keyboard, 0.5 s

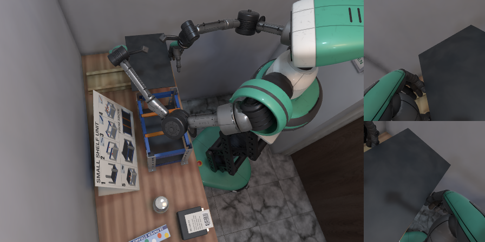R 65 912 692, 3 92 -38, -30 37 88, 86, tips 15 -4 124, 21 97 124, 4 97 125, -12 98 122, -28 98 105. L -153 933 692, 11 99 4, 32 1 -95, 38, tips 10 -22 124, 19 -75 126, 4 -74 125, -12 -74 122, -28 -76 109. Base. Camera 1228, 10 91 40, 99 -10 0

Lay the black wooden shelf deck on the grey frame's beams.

R> z2 B -65 55 0.5
